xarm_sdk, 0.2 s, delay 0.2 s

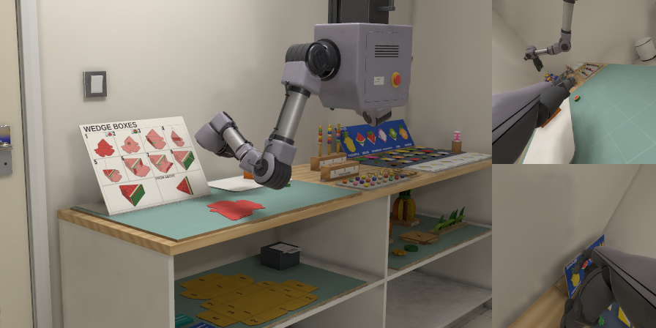R 602 -603 1046, 28 5 -96, 35 -94 6, 29, tips 15 16 108, 24 76 110, 5 44 75, -11 40 67, -27 38 59. L 354 164 877, 0 -34 -94, -1 94 -34, 29, tips 56 -104 74, 30 -143 97, 5 -153 102, -20 -145 98, -44 -122 85. Base. Camera -1270 1697 1297, 72 -67 -17, -68 -73 0
right.set_servo_cartesian([602.3, -603.2, 1045.6, 176.7, -16.1, 21.2])
right.set_gripper_position(254)
right.move_thumb(15.2, 16.4, 108.4)
right.move_index(23.6, 76.5, 109.7)
right.move_middle(5.0, 43.7, 74.7)
right.move_ring(-11.3, 40.1, 66.6)
right.move_little(-27.1, 37.9, 59.2)
left.set_servo_cartesian([354.1, 163.8, 877.4, -160.1, 0.0, -179.5])
left.set_gripper_position(259)
left.move_thumb(55.7, -103.7, 74.2)
left.move_index(30.2, -142.8, 97.1)
left.move_middle(5.0, -153.1, 101.7)
left.move_ring(-20.1, -144.7, 97.6)
left.move_little(-44.3, -122.4, 85.4)
base.move(0.0, 0.0, 0.0)

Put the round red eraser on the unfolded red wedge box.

right.set_servo_cartesian([602.2, -602.9, 1045.4, 176.7, -16.1, 21.2])
right.move_thumb(15.3, 16.2, 108.4)
right.move_index(23.6, 76.5, 109.6)
right.move_middle(5.0, 43.7, 74.5)
right.move_ring(-11.1, 40.3, 66.1)
right.move_little(-26.9, 38.0, 59.2)
left.set_servo_cartesian([354.3, 163.9, 877.3, -160.1, 0.0, -179.5])
left.move_index(30.3, -142.6, 97.0)
left.move_middle(5.0, -154.0, 101.1)
left.move_ring(-20.1, -144.5, 98.1)
left.move_little(-44.4, -122.4, 85.4)
base.move(-7.7, 21.5, -0.2)
